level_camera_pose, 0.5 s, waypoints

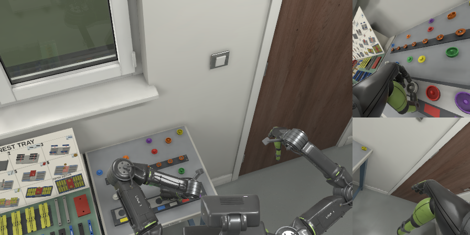R 415 1368 932, 0 100 0, -8 0 100, 96, tips 15 -12 123, 21 106 124, 4 106 125, -13 107 122, -28 104 102. L -19 1587 813, -2 100 1, 86 2 -51, 16, tips 17 -22 107, 18 -62 108, 7 -44 67, -10 -41 60, -21 -41 54. Base. Camera 2406, 0 78 62, 100 0 0
R604842483500600500492500600096t500500500i500500500m500500500r500500500l500500500 L495897453498600501586502449016t500500500i500500500m500500500r500500500l500500500 B500500500

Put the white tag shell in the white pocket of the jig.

L494898453498600501586503449001t500498499i501505498l501501501
